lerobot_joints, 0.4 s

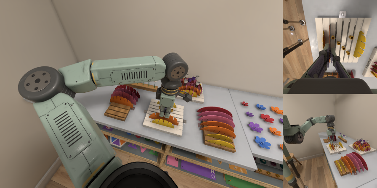R joints -48 107 74 130 66 90 26, 540 -132 86, -1 -3 -100, 93 -36 0, 1. Torso joints 561. Base. Camera 237 -5 514, 72 -4 -70, -6 -100 0
{"j1.pos": -47.8, "j2.pos": 106.6, "j3.pos": 73.8, "j4.pos": 130.4, "j5.pos": 66.2, "j6.pos": 89.5, "j7.pos": 25.8, "grip.pos": 1, "t1.pos": 560.5, "forward.pos": 0.0, "left.pos": 0.0, "turn_left.pos": 0.0}

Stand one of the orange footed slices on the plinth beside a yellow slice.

{"j1.pos": -46.5, "j2.pos": 107.2, "j3.pos": 75.3, "j4.pos": 131.0, "j5.pos": 67.4, "j6.pos": 89.1, "j7.pos": 24.4, "grip.pos": 0, "t1.pos": 560.3, "forward.pos": -0.1, "left.pos": -0.2, "turn_left.pos": 0.0}
